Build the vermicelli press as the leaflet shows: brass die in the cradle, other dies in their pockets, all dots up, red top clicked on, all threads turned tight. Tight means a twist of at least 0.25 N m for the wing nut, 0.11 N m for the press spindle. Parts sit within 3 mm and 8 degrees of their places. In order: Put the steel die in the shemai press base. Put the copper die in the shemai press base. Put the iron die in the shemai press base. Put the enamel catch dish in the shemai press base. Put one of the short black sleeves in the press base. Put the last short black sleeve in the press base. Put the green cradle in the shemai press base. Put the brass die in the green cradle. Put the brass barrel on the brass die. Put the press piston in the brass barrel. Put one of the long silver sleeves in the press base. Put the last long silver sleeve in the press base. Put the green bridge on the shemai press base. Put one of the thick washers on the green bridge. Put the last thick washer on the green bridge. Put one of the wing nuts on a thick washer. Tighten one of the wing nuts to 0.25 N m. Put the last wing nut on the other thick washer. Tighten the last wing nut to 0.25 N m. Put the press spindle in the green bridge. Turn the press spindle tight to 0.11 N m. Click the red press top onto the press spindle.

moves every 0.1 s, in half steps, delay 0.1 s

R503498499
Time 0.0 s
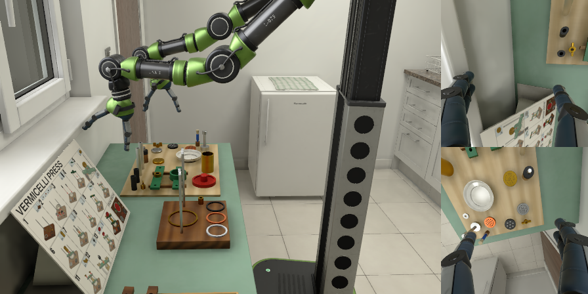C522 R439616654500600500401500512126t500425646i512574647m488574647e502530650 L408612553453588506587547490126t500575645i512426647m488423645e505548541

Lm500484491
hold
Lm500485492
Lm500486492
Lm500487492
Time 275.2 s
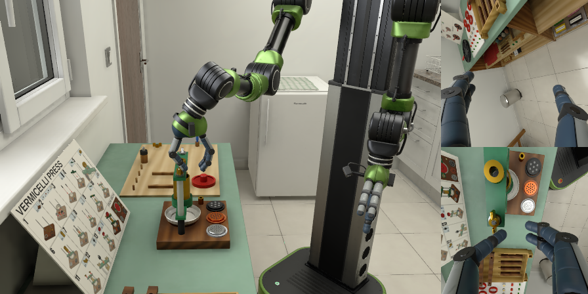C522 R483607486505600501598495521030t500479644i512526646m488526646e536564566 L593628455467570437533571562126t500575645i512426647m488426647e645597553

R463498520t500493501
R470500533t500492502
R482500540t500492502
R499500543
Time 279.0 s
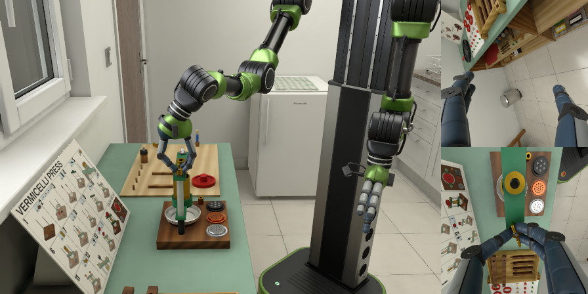C522 R474610489506600498600495505004t500489643i512508644m488513647e531563566 L592628455467570437533571562126t500575645i512426647m488426647e645597553

R505500503492584502500t500519489i500483491m500476488
R503500502495584502500
R503500502495584502500
R503500502494580503500
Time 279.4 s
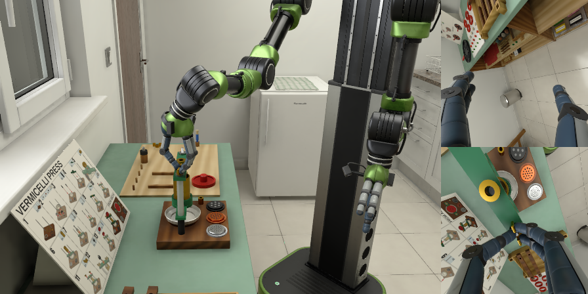C522 R474610490501600492590495458000t500494641i512508644m488514647e531558563 L593628455467570437533571562126t500575645i512426647m488426647e645597553

R504500500495568502500
R503500499497554501500
R501500498498542499500
R500500500498536499500
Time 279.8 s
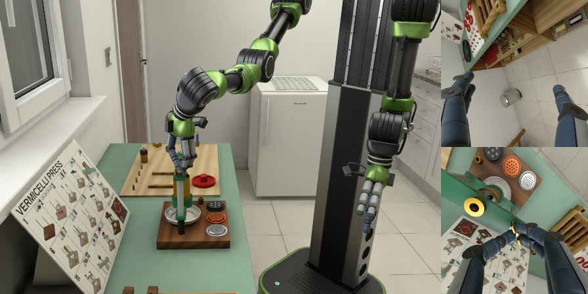C522 R474610490496599490566496425000t500494641i512508644m488514647e529551558 L593628455467570437533571562126t500575645i512426647m488426647e645597553

R500500500497524501500
hold
hold
hold
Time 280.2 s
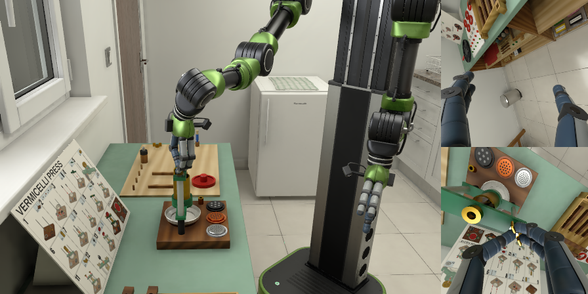C522 R475610490494599491553496415000t500494641i512508644m488514647e528547556 L593628455467570437533571562126t500575645i512426647m488426647e645597553

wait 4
Rt500516491i500486493m500479490
R498498499t500501499i500499498m500493495
R498496499498494499500t500484504i500514502m500508499
R498494499498486499500t500478505i500520503m500514500
R499492502498474499500t500475505i500523503m500516501
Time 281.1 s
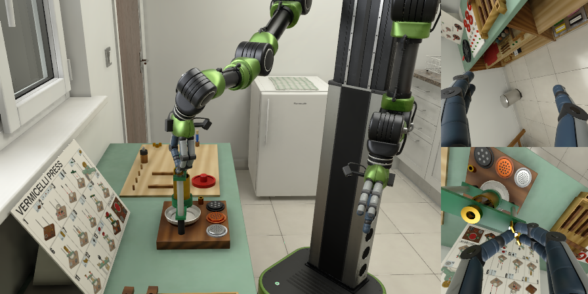C522 R474609490494599491554496416011t500487643i512513644m488516645e528547556 L593628455467570437533571562126t500575645i512426647m488426647e645597553

R500488504498466499500t500487502i500512501m500509501
R502482505497458501500t500496500i500504500m500503500
R502480505499454502500t500501500
R502480504500452500500i500499500
